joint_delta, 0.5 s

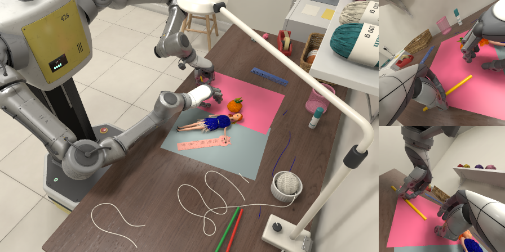R joints 55 17 -79 89 -12 -24 74, 588 245 26, 29 51 -81, 42 69 59, 22, tips 15 32 134, 25 71 135, 7 70 135, -11 71 132. L joints 36 72 -65 138 26 -94 113, 505 339 10, -1 0 -100, -80 -60 0, 0, tips 19 -45 121, 20 -58 124, 7 -48 72, -11 -45 64. Torso joints 606. Camera 904 -530 833, -31 58 -76, 88 48 0

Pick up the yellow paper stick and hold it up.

R496499500495498503499521t496479502i500499500m500500500r500501500 L487521500508494516502500t500498499i500503499m500500500r500500500
